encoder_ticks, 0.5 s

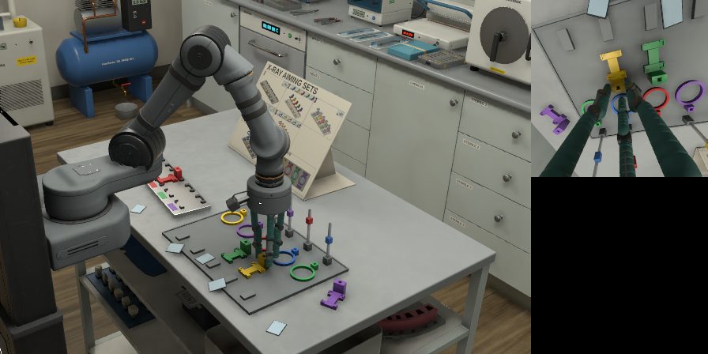R joints 0 49 28 124 -8 32 -86, 420 -232 36, 1 -1 -100, -49 87 -1, 31. Torso joints 765. Base. Camera -405 -1285 951, 54 70 -47, 80 -60 2
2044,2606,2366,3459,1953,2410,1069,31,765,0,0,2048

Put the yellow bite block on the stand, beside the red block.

2037,2588,2284,3463,1931,2504,1070,21,765,0,0,2048
